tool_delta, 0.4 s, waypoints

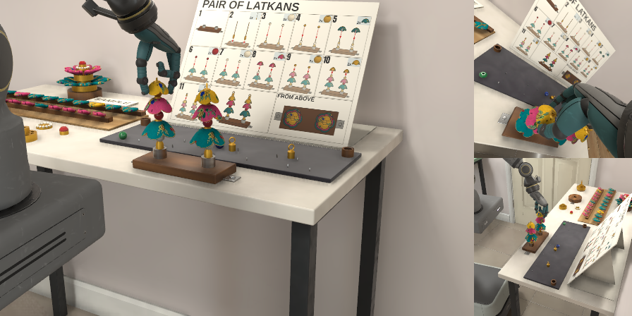R -134 205 1009, -8 99 -7, 77 11 63, 23, tips 12 14 104, 13 63 105, 5 37 60. Camera 344, 0 31 95, 100 0 0

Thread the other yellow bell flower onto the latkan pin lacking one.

R499500502500500500499t500499500i500499500m500500500
